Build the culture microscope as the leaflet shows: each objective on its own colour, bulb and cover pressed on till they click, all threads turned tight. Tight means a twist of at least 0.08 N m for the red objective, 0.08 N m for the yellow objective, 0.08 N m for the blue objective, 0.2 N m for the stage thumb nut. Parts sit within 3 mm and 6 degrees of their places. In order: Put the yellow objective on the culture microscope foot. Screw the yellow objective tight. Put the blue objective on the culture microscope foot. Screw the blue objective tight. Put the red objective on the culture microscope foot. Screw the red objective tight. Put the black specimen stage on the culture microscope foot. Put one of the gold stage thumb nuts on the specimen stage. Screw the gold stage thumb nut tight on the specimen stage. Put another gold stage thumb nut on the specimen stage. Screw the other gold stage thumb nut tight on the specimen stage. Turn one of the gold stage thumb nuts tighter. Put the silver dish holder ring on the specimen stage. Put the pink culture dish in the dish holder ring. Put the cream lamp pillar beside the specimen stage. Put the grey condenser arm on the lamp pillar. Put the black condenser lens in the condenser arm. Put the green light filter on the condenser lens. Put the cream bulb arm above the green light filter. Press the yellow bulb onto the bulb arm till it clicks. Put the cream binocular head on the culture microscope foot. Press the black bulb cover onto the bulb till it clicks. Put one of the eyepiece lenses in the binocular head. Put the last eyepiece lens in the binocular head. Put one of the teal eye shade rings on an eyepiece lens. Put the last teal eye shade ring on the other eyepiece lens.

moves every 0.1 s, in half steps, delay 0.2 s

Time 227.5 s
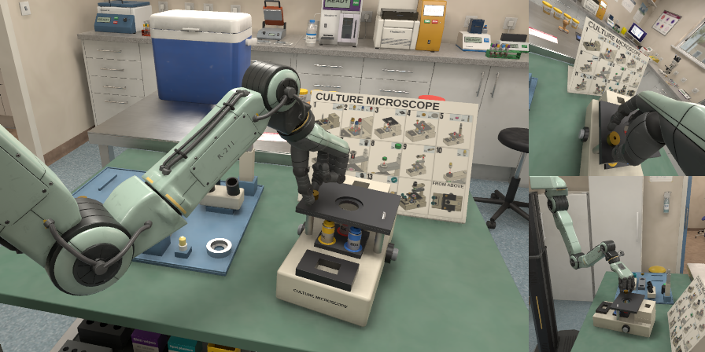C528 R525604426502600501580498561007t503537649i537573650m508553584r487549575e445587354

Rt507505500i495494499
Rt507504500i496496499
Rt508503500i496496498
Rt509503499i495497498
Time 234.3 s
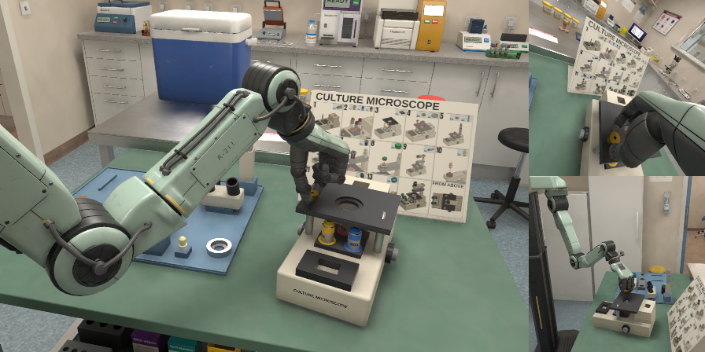C528 R525605426501600501579498561008t514536648i525574650m508553584r487549575e445587354

Rt503498500i498502500
Rt502496500i499504500
Rt499496500i502503500
Rt492499500i508501500
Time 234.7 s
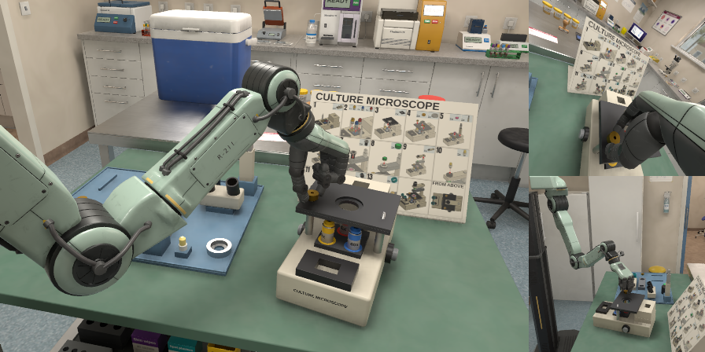C528 R525605426502600501579498561012t521534648i521576650m508553584r487549575e445587354

Rt485504500i514496500
Rt483508500i515492500
Rt489509500i509492500
Rt498509499i502492499
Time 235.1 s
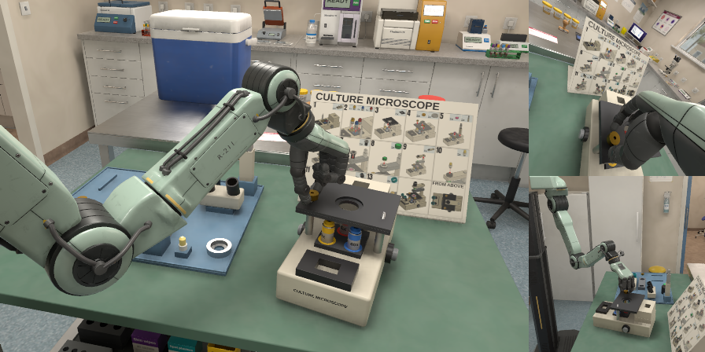C528 R525605426502600501580498561010t506535649i535575650m508553584r487549575e445587354

Rt505509499i496492498
Rt507508499i494492498
Rt507504500i496495499
Rt507503500i496496499
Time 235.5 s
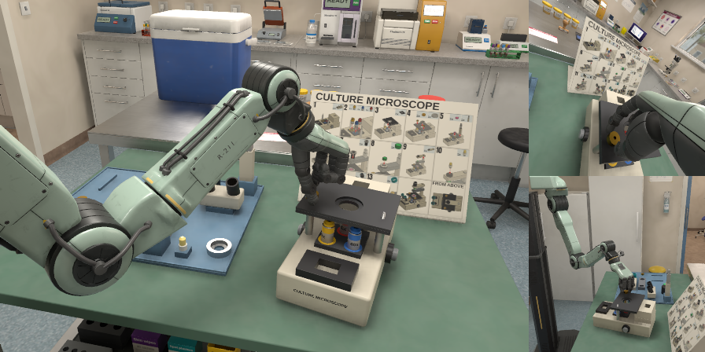C528 R525605426502600501580498561000t504543648i536567649m508553584r487549575e445587354

Rt508503500i495497498
Rt510502499i494497498
Rt511503499i493497498
Rt512503499i493496498
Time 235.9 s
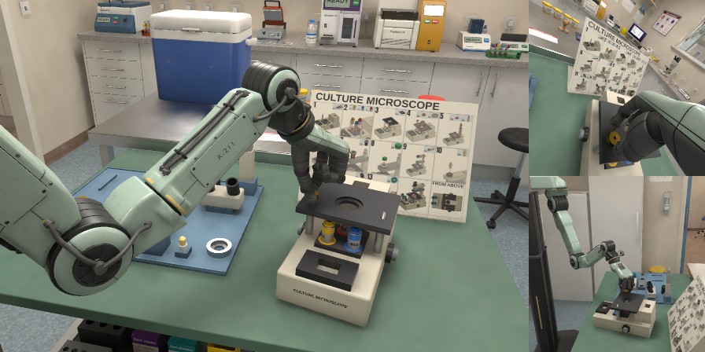C528 R525604426502600501579498561001t506541648i533570650m508553584r487549575e445587354

Rt512505498i493495497
Rt511506498i495494498
Rt509508498
Rt504499500i498501500
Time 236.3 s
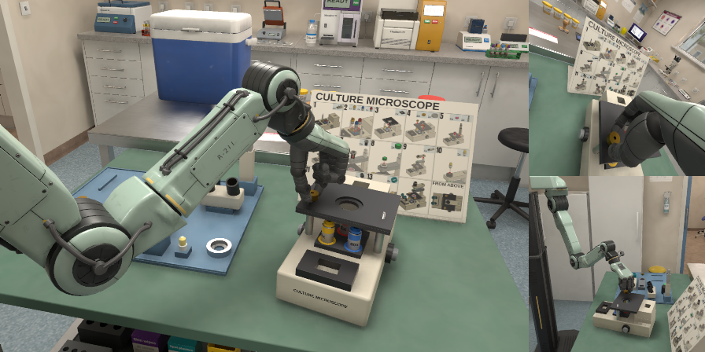C528 R525605426502600501579498561009t516536648i523574650m508553584r487549575e445587354

Rt502496500i499504500
Rt500496500i499504500
Rt495498500i505503500
Rt487502500i512499500
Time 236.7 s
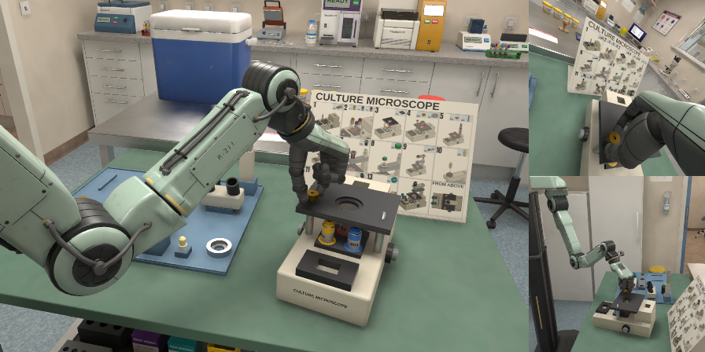C528 R525605426502600501579498561013t521533648i521577650m508553584r487549575e445587354

Rt483507500i516494500
Rt486509499i513492499
Rt495509499i505492499
Rt503508500i498492499
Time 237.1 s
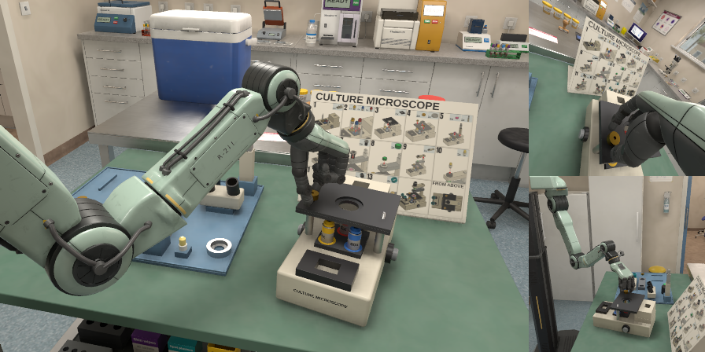C528 R525605426502600501580498561009t505536649i536575650m508553584r487549575e445587354

Rt507508500i494491499
Rt507505500i495494499
Rt507504499
Rt508503499i496496498
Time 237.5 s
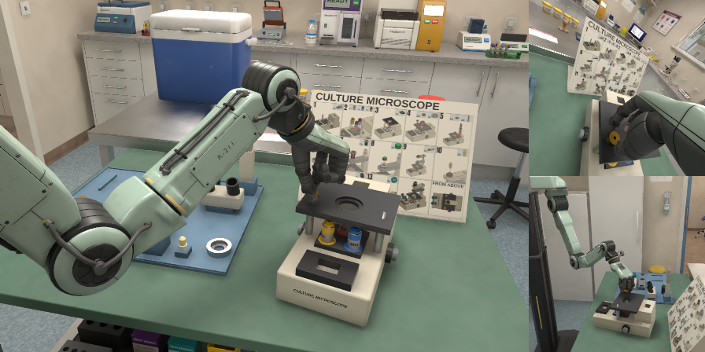C528 R525604426502600501580498561000t505543648i536568650m508553584r487549575e445587354

Rt509502499i495497498
Rt510503499i493498498
Rt512503499i493497498
Rt512504499i493496498
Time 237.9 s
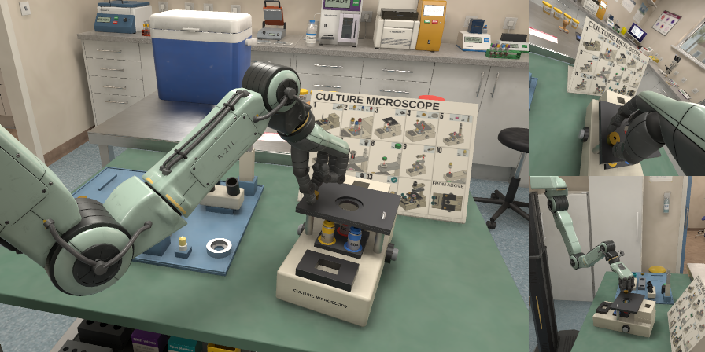C528 R525605426502600501579498561003t507540648i532570650m508553584r487549575e445587354

Rt512506498i494494497
Ri496494498
Rt505500500i497501500
Rt503497500i499503500
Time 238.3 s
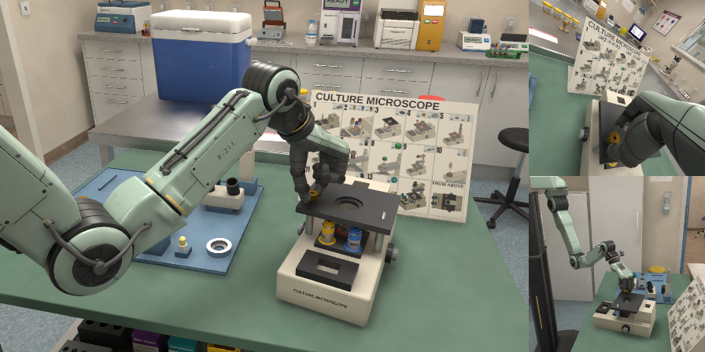C528 R525605426502600501579498561009t518536648i523574650m508553584r487549575e445587354

Rt502496500i499504500
Rt497497500i502503500
Rt490500500i509500500
Rt484505500i515495500
